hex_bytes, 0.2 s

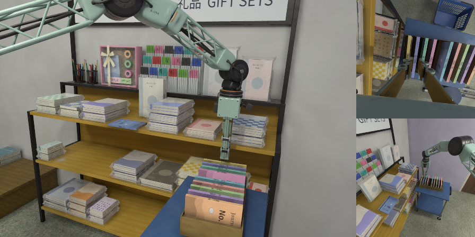R 210 396 967, -1 100 0, -29 0 -96, 21. Base. Camera 590, 1 26 97, 100 -4 0

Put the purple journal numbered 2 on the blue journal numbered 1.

8078038047F8803809E1E800800800
